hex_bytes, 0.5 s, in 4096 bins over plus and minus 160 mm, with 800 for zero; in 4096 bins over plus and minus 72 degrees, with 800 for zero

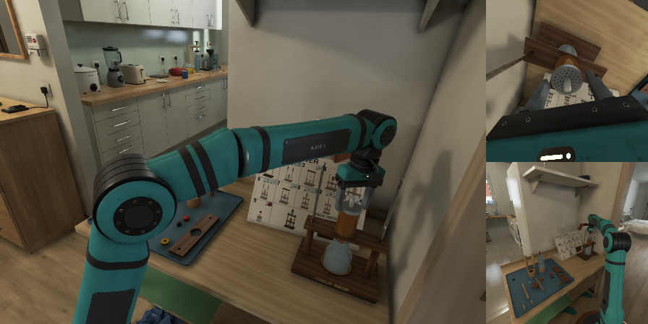R 322 418 600, 0 100 0, -99 0 -16, 70. Base. Camera 676, 2 44 90, 100 -4 0

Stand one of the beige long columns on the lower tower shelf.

3DF87375D7BA8767215D3800800800
